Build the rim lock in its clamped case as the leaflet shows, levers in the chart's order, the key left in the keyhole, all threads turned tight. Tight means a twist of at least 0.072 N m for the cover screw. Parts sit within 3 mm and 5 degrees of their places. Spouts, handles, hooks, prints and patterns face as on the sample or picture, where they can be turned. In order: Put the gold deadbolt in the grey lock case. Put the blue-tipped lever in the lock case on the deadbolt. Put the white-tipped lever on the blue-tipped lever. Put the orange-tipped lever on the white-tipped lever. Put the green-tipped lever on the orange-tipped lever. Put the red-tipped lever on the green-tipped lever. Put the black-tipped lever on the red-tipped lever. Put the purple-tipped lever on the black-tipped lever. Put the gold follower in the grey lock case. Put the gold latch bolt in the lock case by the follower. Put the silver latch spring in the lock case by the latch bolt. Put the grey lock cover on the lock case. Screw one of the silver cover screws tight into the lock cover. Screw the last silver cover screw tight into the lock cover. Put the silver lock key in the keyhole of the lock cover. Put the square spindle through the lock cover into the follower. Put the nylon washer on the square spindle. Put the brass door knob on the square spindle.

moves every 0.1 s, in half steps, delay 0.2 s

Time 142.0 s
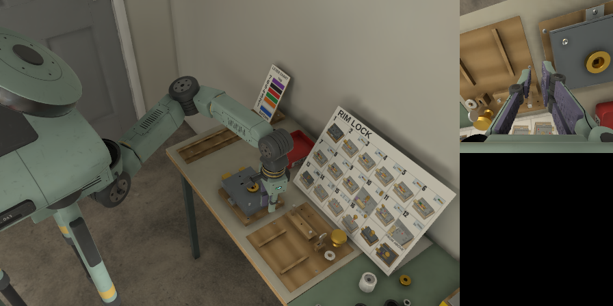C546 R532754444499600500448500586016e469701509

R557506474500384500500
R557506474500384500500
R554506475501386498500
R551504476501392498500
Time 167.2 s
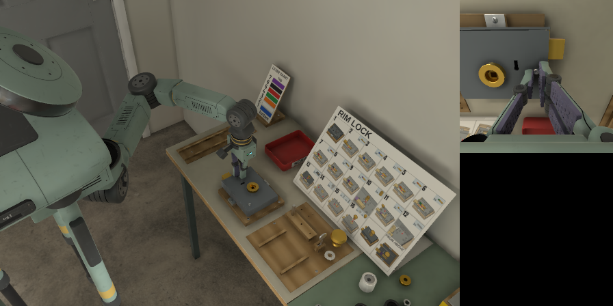C546 R509760483500600500466500594007e432711529

R500500494500610500500
R500500496500570500500
hold
R500500500498502499500
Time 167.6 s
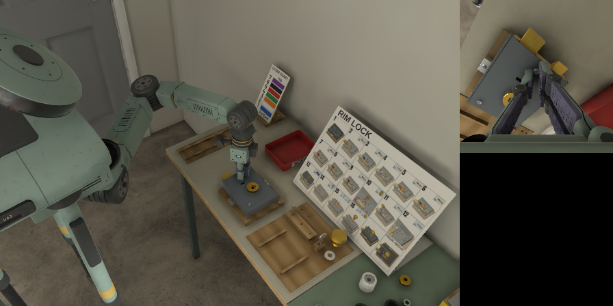C546 R509760481499600501538500592007e434714529

hold
hold
R501498503500452500508
R502496505500402500500
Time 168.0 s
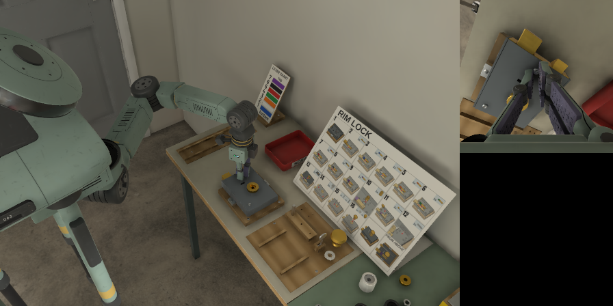C546 R509760481500600500539500592007e433715529

R500498506500384500500
R500500506500384500500
R498500506499386502500
R496500505499382502500
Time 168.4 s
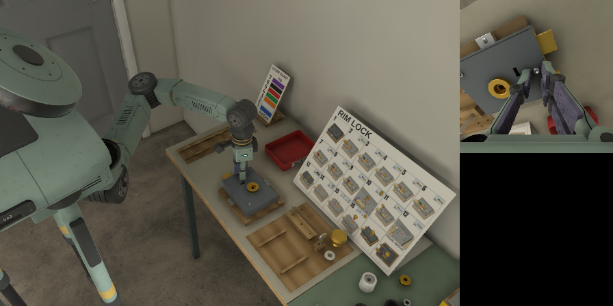C546 R509759483500600500462500593016e431710529

R496500505500384500500
R495500502500386500500
R493498501500386500500
R494498500500386500500
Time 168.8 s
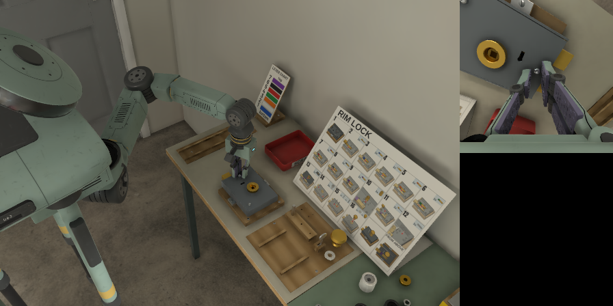C546 R508759484500600500404500529016e429704528

R494500500500386500500
R494500498500382500500
R495500496500382500500
R495500496497384501500e496480494
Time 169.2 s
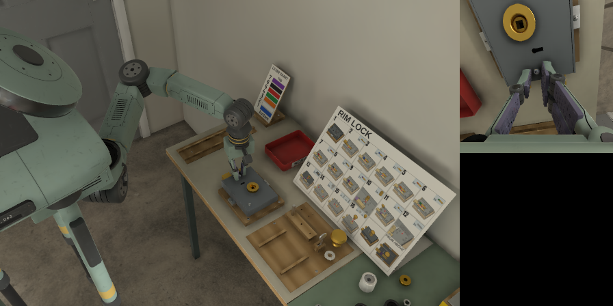C546 R506759483500600500416501446016e427696526

R498500495497386501500e499502502
R500500494500386500500e501494498
R500500494500386500500e504504500
R500500494500384500500e504502500
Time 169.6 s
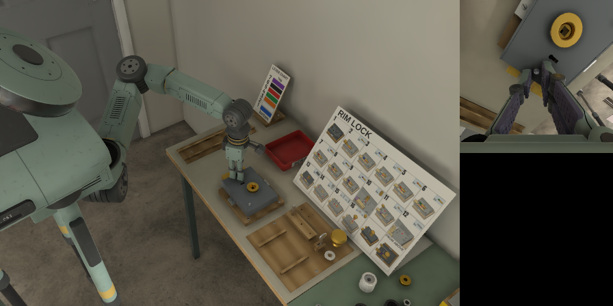C546 R506759482500600500487500401016e426693525

R502500494500384500500e505496498
R502500494499382502500e507498499
R504500495499384502500e505494498
R505500498500386500500e506504500
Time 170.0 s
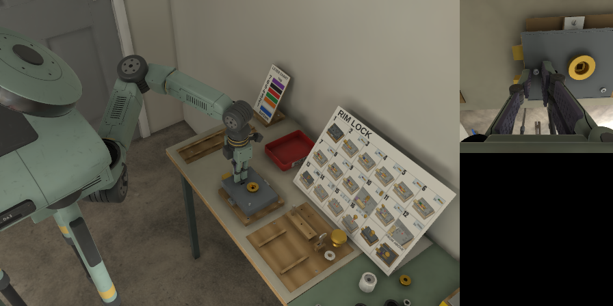C546 R506759481500600500569500428016e427693525

R505500498500386500500e505498498
R505500498500384500500e506506500
R506500500499382502500e507502499
R506502502499392502484
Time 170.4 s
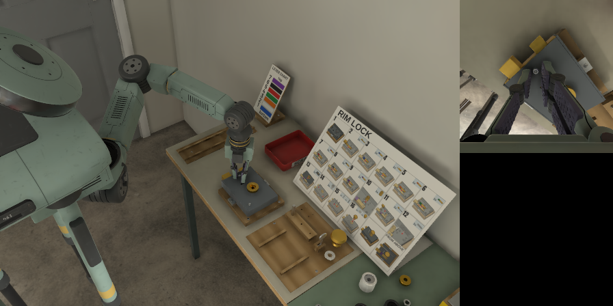C546 R507759480500600500600500506016e429693525

R504502502500434500500
hold
hold
hold
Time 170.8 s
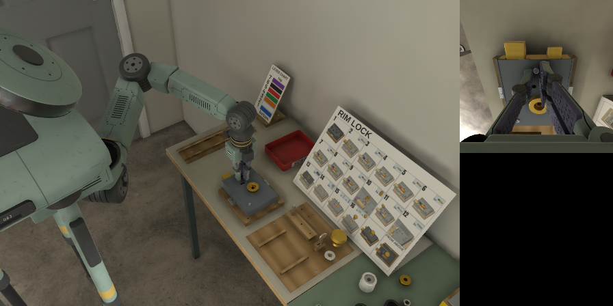C546 R508759481500600500584500555008e429691524

hold
R500500500500500500500
hold
hold
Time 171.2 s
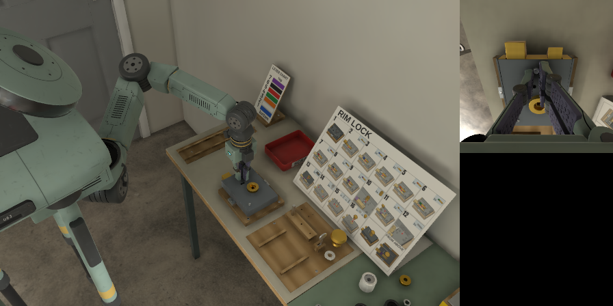C546 R508759481500600500584500555008e429691524

hold
R498500499500548500500
R496500498500596500500e501536513
R496500500501610498500
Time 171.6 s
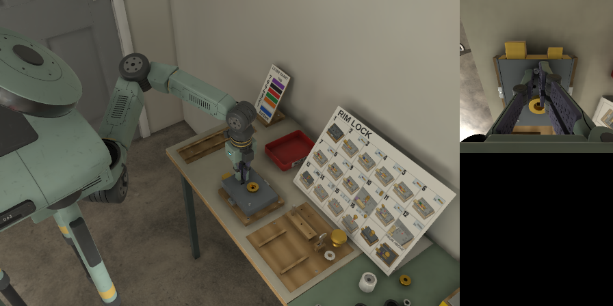C546 R508759480500600500591500541007e429692524

R495500502501614498500
R497500503501614498500
R496500505500614500500
R498500506500614500500e498536510
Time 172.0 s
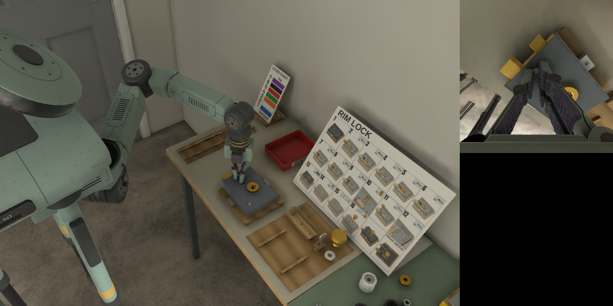C546 R506760480500600500591500459007e429700527

R500500506499612497500
R500500506499612497500
R501500507501616498500
R503500508501612498500
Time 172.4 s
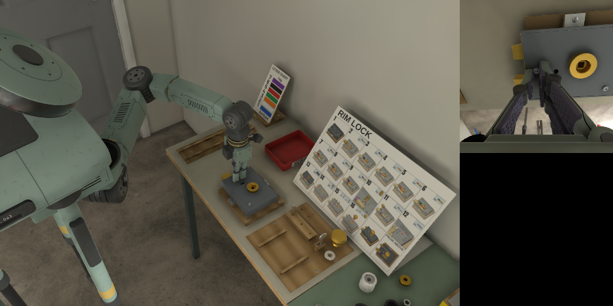C546 R505760482500600500528500404007e429707529

R504500506501614498500
R507500505499612497500
R507500505499614497500e501496498
R507500503499612497500
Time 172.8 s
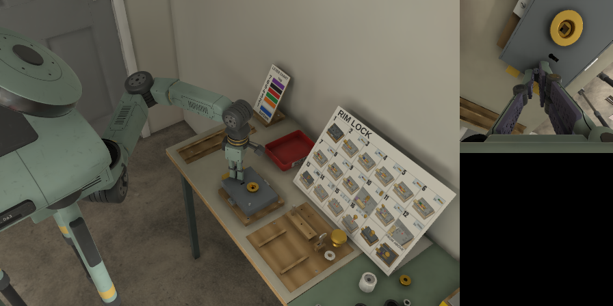C546 R506760483500600500445500416007e429712529

R508500501501616498500
R508500501501614498500
R509500499499614497500e503488497
R508500497498612499500e503482497
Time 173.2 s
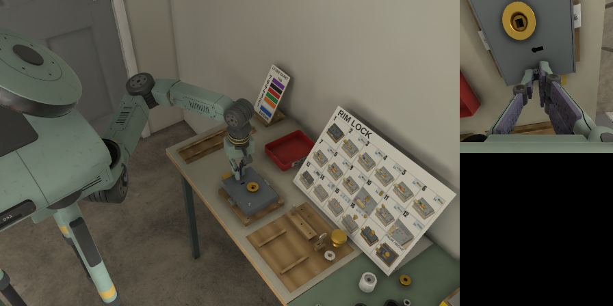C546 R507760484500600500401500487007e430713529

R508500497501612498500
R506500496499614497500
R505500493498614499500e503492499
R503500493500616500500e503488499
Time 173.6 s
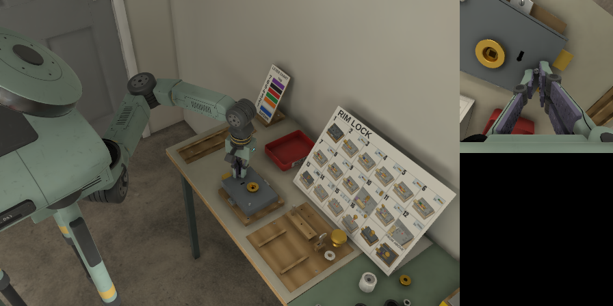C546 R508760483500600500425500566007e431713529

R503500493500612500500e506508500
R500500494500612500500
R500500494498606499500
R500500496498566499500
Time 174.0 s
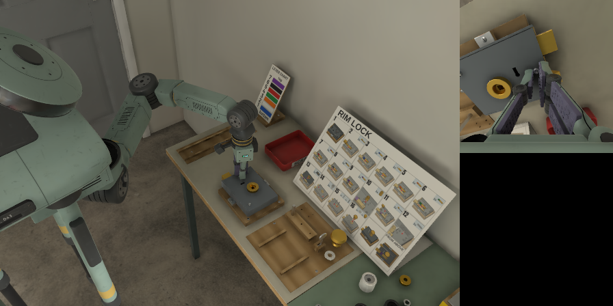C546 R509760482500600500502500600007e433713529

R500500500500524500500
R500500500
hold
R500498500500492500510
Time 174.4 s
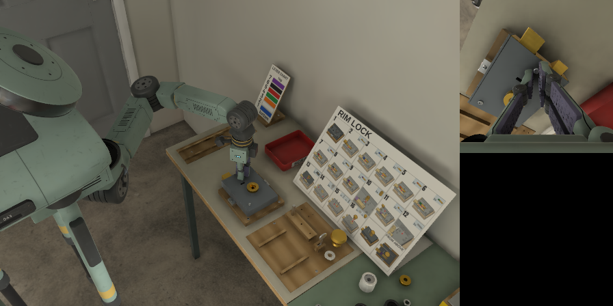C546 R509760481500600500531500595007e433715529

R501498503500454500508
R500496504500416500500
R500498506499396502500
R498500506499394502500
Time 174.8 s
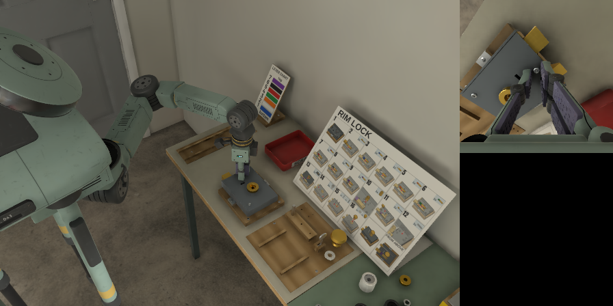C546 R509759482500600500498500600018e433713529

R498500506500394500500
R496500505500396500500
R497500503500396500500
R497500503500402500484
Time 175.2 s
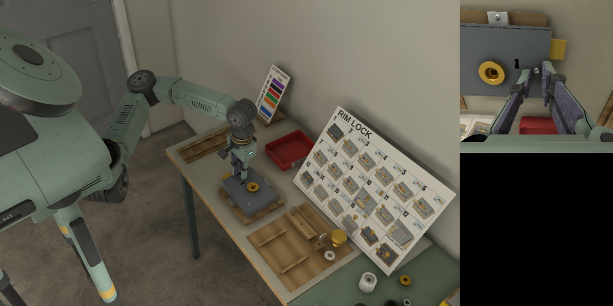C546 R508759483500600500427500568016e430708528

R497502501500438500500
hold
hold
hold
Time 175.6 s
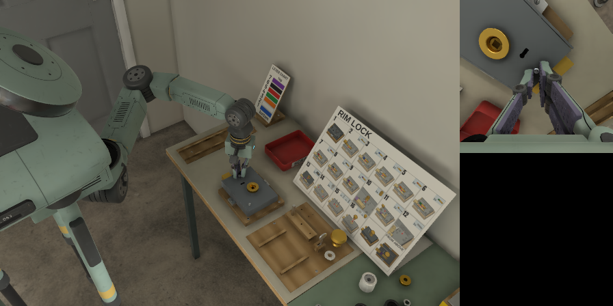C546 R507759484500600500404500527008e429704528

hold
R503502499498508499500
R503502497498548499500
R506502496500590500500
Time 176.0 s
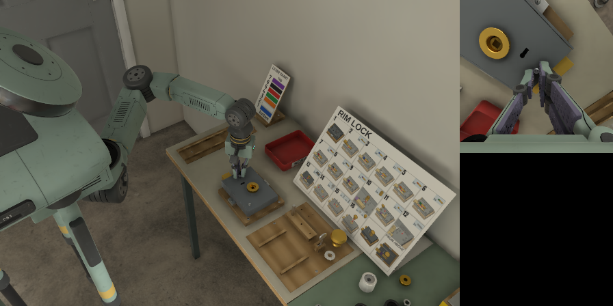C546 R508759484500600500404500529008e429705528

R506500496501608498500
R505500493499614497500
R503500493498616499500
R503500493500614500500
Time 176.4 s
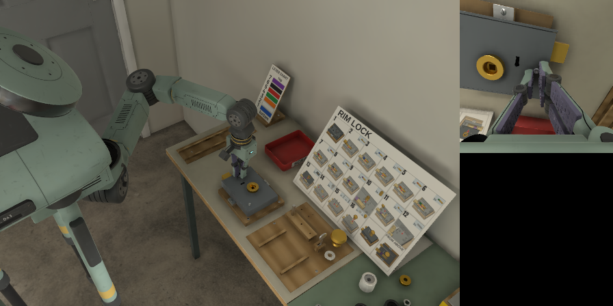C546 R508759483500600500449500586008e431710529

R500500494501612498500
R500500494499606497500
R500500496500564500500
R501500498500522500500
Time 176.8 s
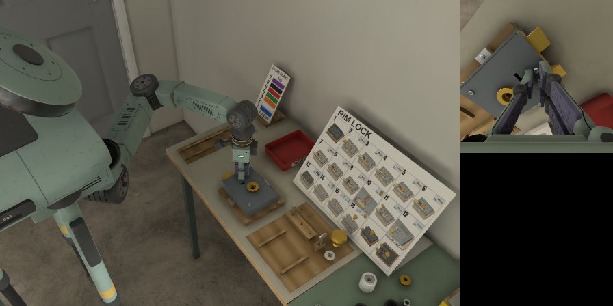C546 R509759482500600500530500596008e433714529

R500500500
hold
R500500500500500500510
R500500500500500500508
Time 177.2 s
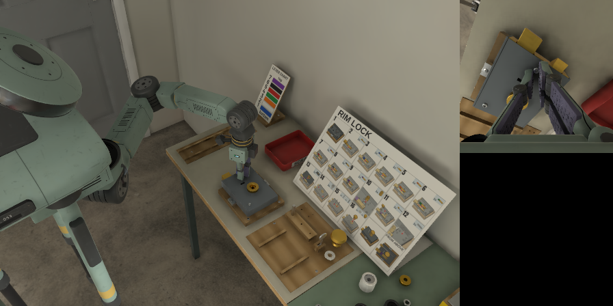C546 R509759481500600500539500592007e433715529

hold
hold
hold
R500492500
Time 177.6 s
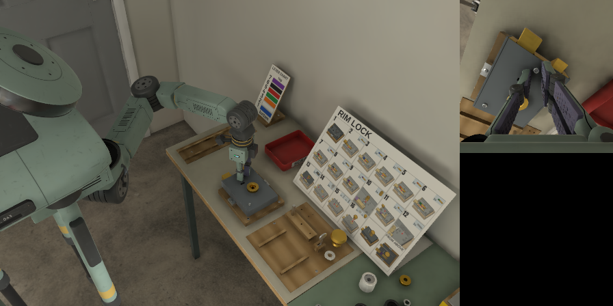C546 R509759481500600500539500592016e433715529

R500480500
R504462495500494500500
R514450487500482500522
R531456468500460500500
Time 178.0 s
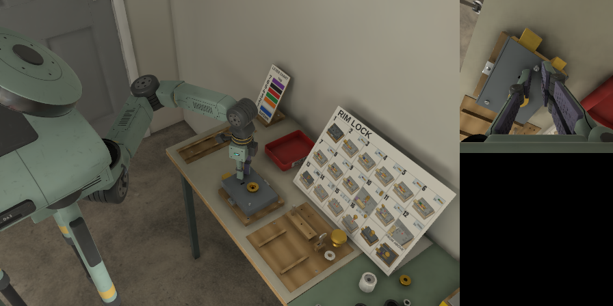C546 R509755481500600500537500593016e434712528

R548470449499438502500e556438471
R563480433499418502500e568422457
R573486424500404500500
R578490418500398500500e591466445
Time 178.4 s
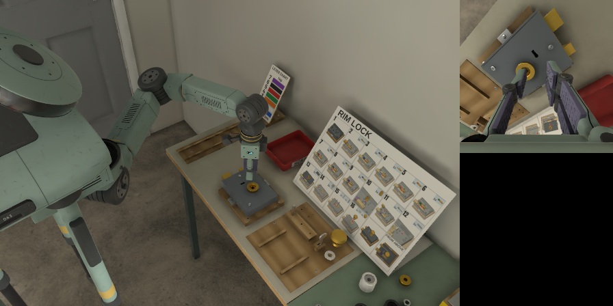C546 R519747471499600500494500600038e446699522

R581490415500394500500e594476438
R580492419500396500500
R578490418501396498500
R581490415501392498500
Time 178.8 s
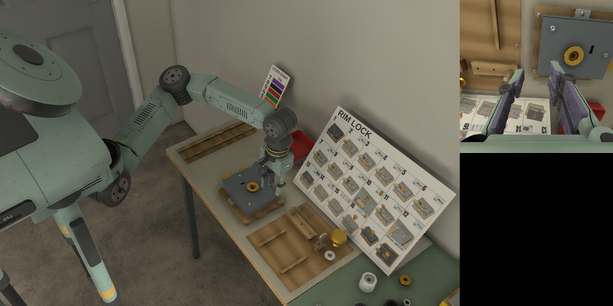C546 R536745453499600500426499567038e466692508

R581490417501396498500e574492416
R575492421499400497500
R570496427498408499500
R561502439500420500500
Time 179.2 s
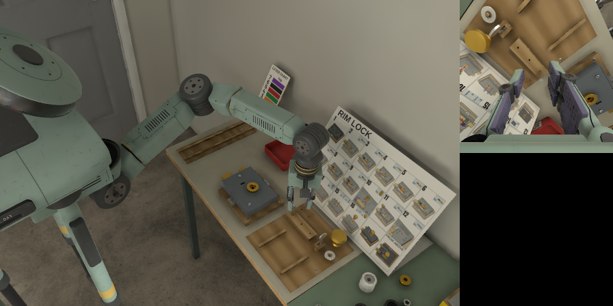C546 R553743435500600500400500494038e482689489

R547510450501436498500
R531524468501458498500
R518536484501478498500
R509532495501490498500
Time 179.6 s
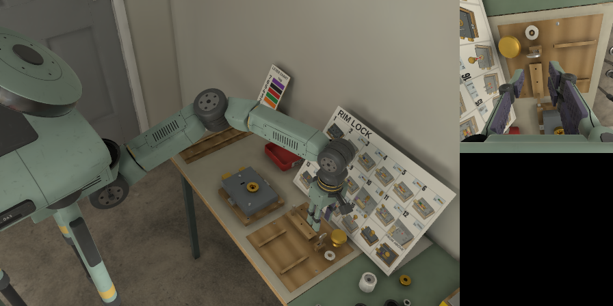C546 R564745424500600500414500448038e490690475

R500520500
hold
hold
R502500501
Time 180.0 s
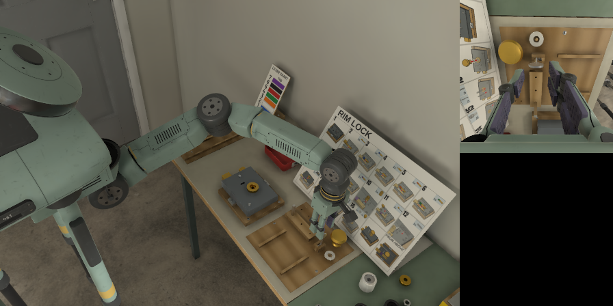C546 R565749423500600500417500444038e491692475

hold
R500502500
R500506500
R499512502
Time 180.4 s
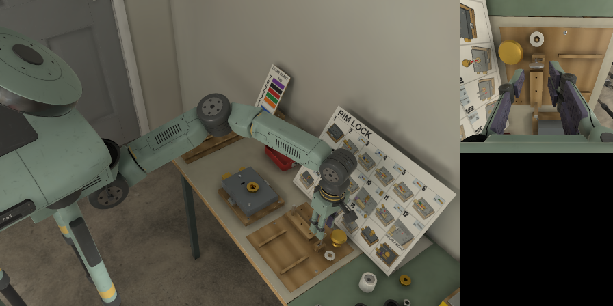C546 R565750423500600500417501445038e491692475

R499520502497502501500
R499528502
R500530500500500500500
R500524500
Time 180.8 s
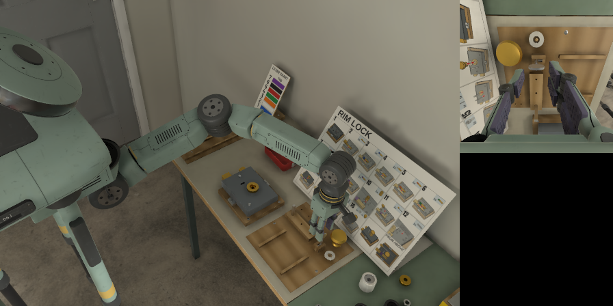C546 R565754423500600499416500445038e491694476

R500516500
R499512502
R500506500
hold
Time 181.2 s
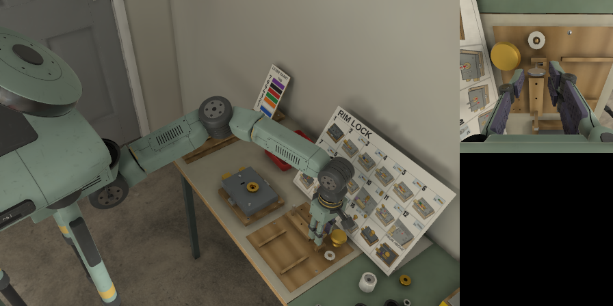C546 R565758423500600500416500445038e492696477

R500500500500500500484
R500500500
hold
hold
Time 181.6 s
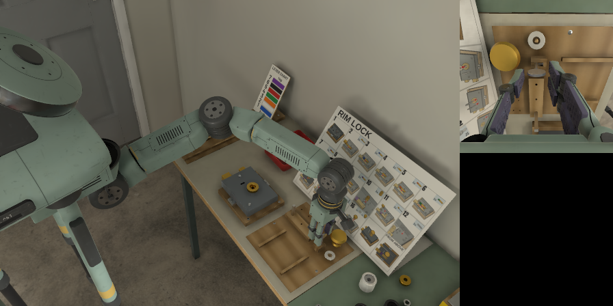C546 R565758423500600500416500445033e492696477

hold
hold
R500500500500500500492
hold
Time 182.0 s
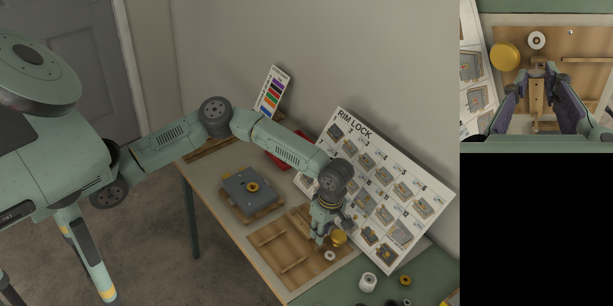C546 R565758423500600500416500445026e492696477

hold
hold
R500492500500500500504
R500484500
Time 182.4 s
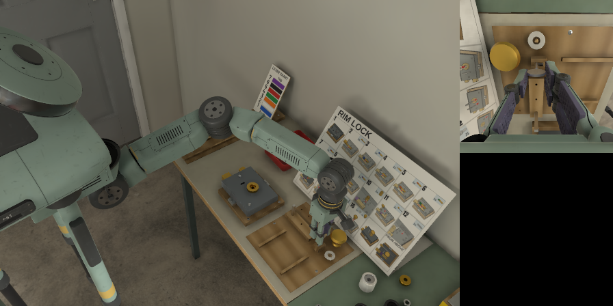C546 R565758423500600500416500445026e492696477

R500480500
R500478500
R500472500
R499466502
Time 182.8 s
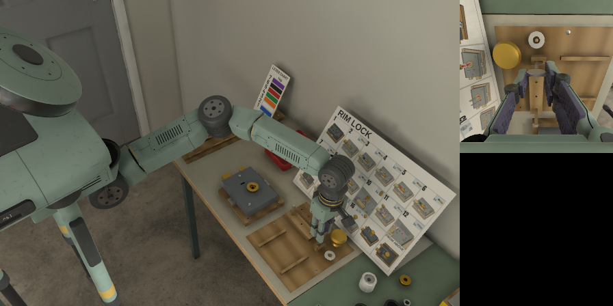C546 R565754423500600500416500445026e492694476

R493458506
R483454515
R466468534499500502500
R449486548e465502563
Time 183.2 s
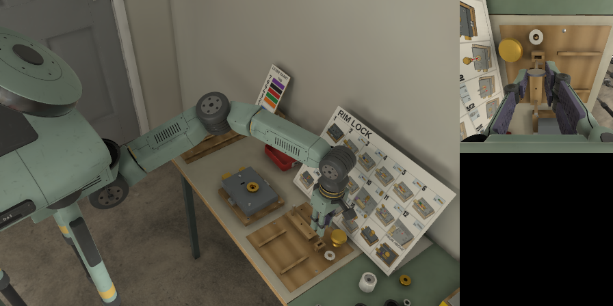C546 R563745425500600500416500445026e489690477

R433490567e449506585
R421490579
R413488587498500504500
R408490589e418514591
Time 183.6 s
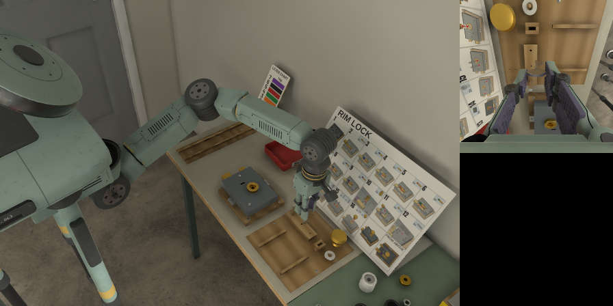C546 R549742438500600499416500445026e478689494

R411490588e416526586
R411490588498500504500
R411488586
R415490583
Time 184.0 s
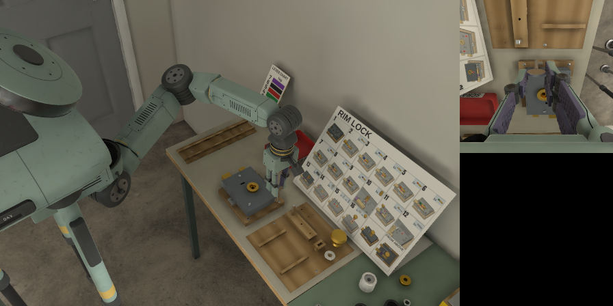C546 R530740457499600498416498445026e459691513

R428496572
R440504559
R459518541
R475532524499500502500e467504510
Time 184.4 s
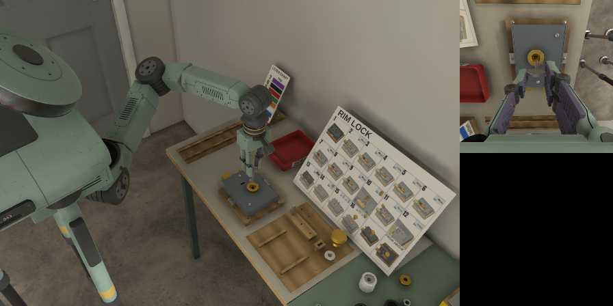C546 R513739473499600498416498445026e439693522

R489532511e483498504
R497520503
R500510500
hold
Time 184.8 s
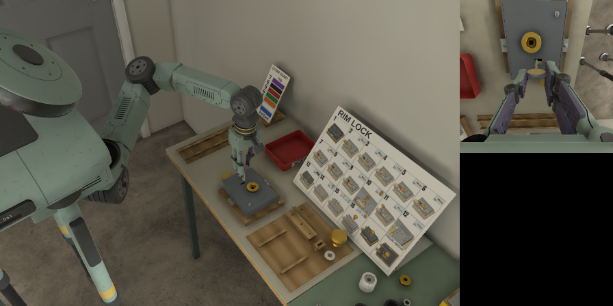C546 R510745477498600498416497445026e434694524

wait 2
R500502500
R500506500
R500508500
R500508500
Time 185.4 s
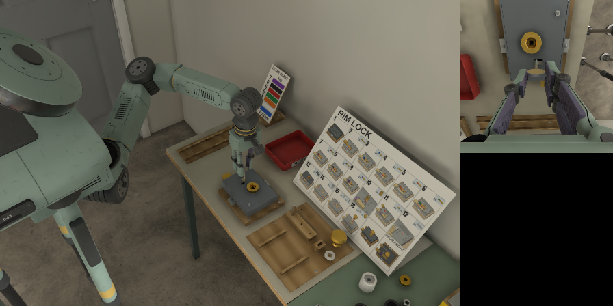C546 R510746477498600498416497445026e434694524

R500510500
R500510500
R500510500
R500510500502500501500
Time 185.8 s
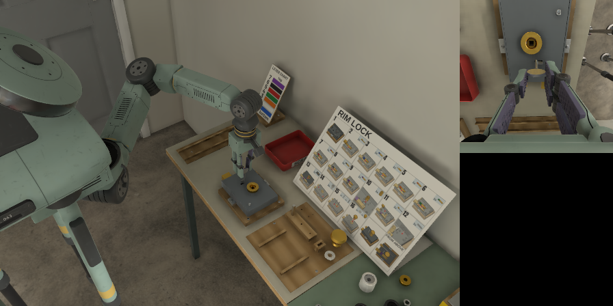C546 R510748477498600498416497445026e434695525

R500508500
R500508500
R500510500
R500510500
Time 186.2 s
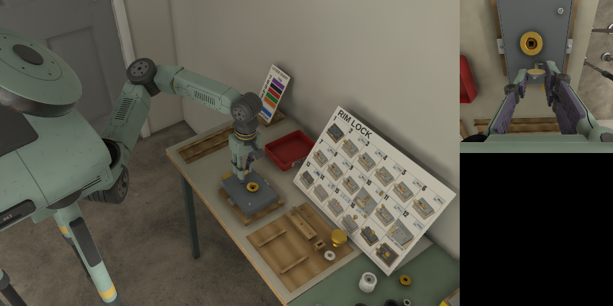C546 R510750477497600498416497445026e435696525

R500508500
R500508500
R500508500
R500508500
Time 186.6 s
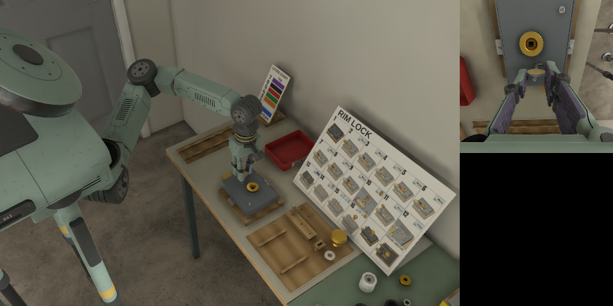C546 R510752477497600498416497445026e435697525

R500506500
hold
hold
hold
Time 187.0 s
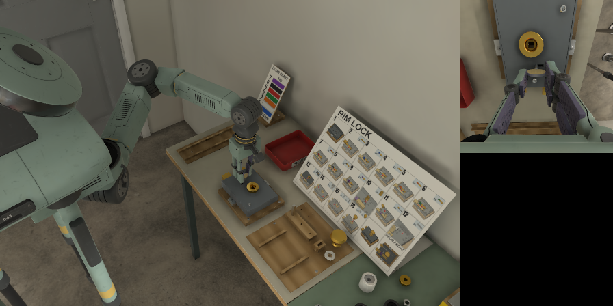C546 R510753477497600498416497445026e435697525

R500502500
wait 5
R500504500
hold
hold
R500500500
hold
hold
hold
R500500500500500500510
R500500500500500500504
hold
hold
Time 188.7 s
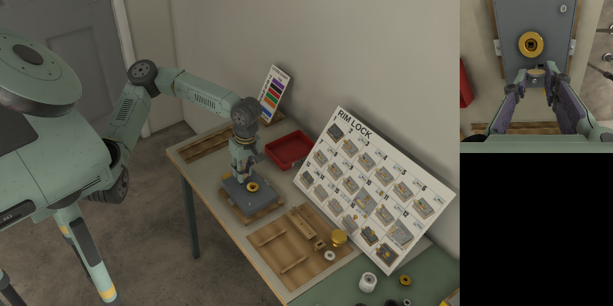C546 R510753477497600498416497445030e435697525

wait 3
R500502500
R500504500
hold
hold
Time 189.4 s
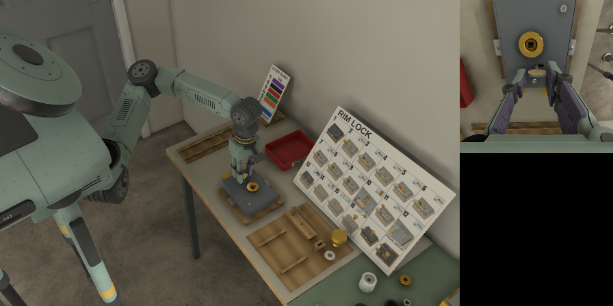C546 R510754477497600498416497445030e435697525

R498500499
hold
hold
hold
